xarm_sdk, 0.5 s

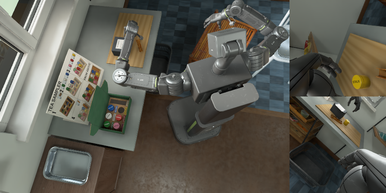R 452 -196 945, 0 0 -100, 45 89 0, 81, tips 13 -10 103, 18 89 104, 3 90 105, -11 90 102, -24 88 86. L 598 337 972, 26 35 -90, -82 57 -1, 47, tips 13 -9 105, 20 -70 105, 5 -69 105, -8 -34 55, -18 -33 50. Base. Camera -257 370 2095, 31 1 -95, -28 -96 -10
right.set_servo_cartesian([452.0, -195.9, 945.4, 179.8, -0.1, 153.0])
right.set_gripper_position(850)
right.move_thumb(12.6, -10.4, 103.3)
right.move_index(17.7, 89.1, 104.2)
right.move_middle(3.3, 89.7, 105.3)
right.move_ring(-10.5, 90.0, 102.2)
right.move_little(-23.6, 87.9, 85.7)
left.set_servo_cartesian([598.4, 336.6, 971.6, -179.1, 26.1, -124.6])
left.set_gripper_position(501)
left.move_thumb(12.8, -9.5, 104.6)
left.move_index(20.3, -69.6, 105.3)
left.move_middle(5.1, -69.4, 105.0)
left.move_ring(-8.3, -33.6, 55.4)
left.move_little(-18.0, -32.8, 49.8)
base.move(0.0, 0.0, 0.0)

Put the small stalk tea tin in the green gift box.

right.set_servo_cartesian([453.2, -196.0, 944.8, 179.9, -0.1, 153.0])
right.move_thumb(12.5, -10.3, 103.3)
right.move_index(17.8, 89.0, 104.3)
right.move_middle(3.3, 89.6, 105.3)
right.move_ring(-10.6, 89.9, 102.2)
right.move_little(-23.6, 87.8, 85.8)
left.set_servo_cartesian([659.3, 349.4, 924.2, -180.1, 24.3, -126.1])
left.set_gripper_position(592)
left.move_thumb(12.8, -4.8, 104.6)
left.move_index(20.3, -73.4, 105.3)
left.move_middle(5.1, -73.9, 105.0)
left.move_ring(-8.4, -33.7, 54.7)
left.move_little(-17.6, -33.1, 49.0)
base.move(0.2, -0.1, 0.0)
